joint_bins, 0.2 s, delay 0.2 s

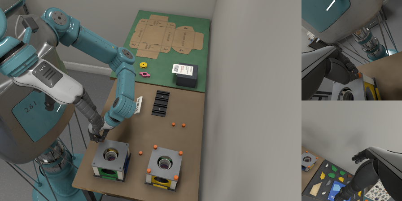R joints 120 32 -61 103 86 -115 68, 411 -138 592, 0 0 -100, 100 0 0, 96, tips 15 -12 123, 21 106 124, 4 106 125. L joints 50 27 -66 104 89 -90 -77, 294 61 133, 1 -1 -100, 82 57 0, 0, tips 15 -39 124, 21 -50 125, 4 -47 122. Torso joints 390. Base. Camera 663 -356 997, -23 61 -76, 92 39 3

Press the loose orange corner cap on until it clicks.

129 128 128 129 129 127 129 255 128 128 128 128 128 128 128 128 128 132 130 132 137 133 123 137 0 127 137 130 129 118 130 128 121 129 128 128 128 128
